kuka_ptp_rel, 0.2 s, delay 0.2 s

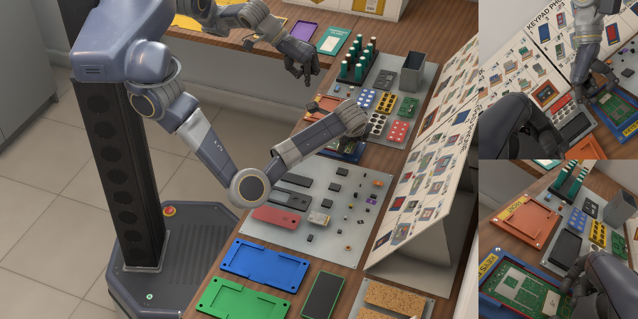R joints 25 54 -64 73 74 -73 -33, 516 -22 777, -13 5 -99, 35 94 0, 17, tips 17 24 107, 17 69 108, 6 43 69, -10 41 62, -21 40 56. L joints 73 46 -91 135 30 -70 26, 413 119 882, 27 -13 -95, -86 41 -30, 0, tips 21 -44 81, 18 -48 125, 6 -44 74, -10 -40 66, -22 -38 59. Torso joints 479. Base. Camera 439 -1351 1992, -11 72 -69, 99 10 -6

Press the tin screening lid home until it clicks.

R: PTP_REL {A1 4.52, A2 0.86, A3 0.21, A4 -0.87, A5 1.95, A6 -1.82, A7 -3.25}
R: GRIP(9.3)
R: SET_thumb({thumb_x 0.0, thumb_y -2.2, thumb_z 0.3})
R: SET_index({index_x 0.6, index_y -2.1, index_z 0.1})
L: PTP_REL {A1 0.13, A2 0.00, A3 -0.06, A4 -0.04, A5 0.07, A6 0.11, A7 -0.08}
